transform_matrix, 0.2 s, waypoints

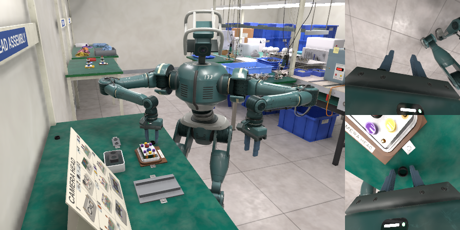R 304 -183 823, 0 0 -100, 15 -99 0, 39. L 378 318 897, -1 1 -100, -73 -69 0, 45. Base. Camera 1410 350 1434, -87 -33 -36, -35 94 0
right matrix: 0.989 0.148 0.001 0.304 0.148 -0.989 0.002 -0.183 0.001 -0.001 -1.000 0.823; gripper: 0.039
left matrix: 0.689 -0.725 -0.008 0.378 -0.725 -0.689 0.012 0.318 -0.014 -0.003 -1.000 0.897; gripper: 0.045
base: 0.000 0.000 0.000

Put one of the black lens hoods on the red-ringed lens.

right matrix: 0.989 0.148 0.002 0.304 0.148 -0.989 0.001 -0.183 0.002 -0.001 -1.000 0.820
left matrix: 0.689 -0.725 -0.007 0.378 -0.725 -0.689 0.012 0.319 -0.014 -0.003 -1.000 0.896
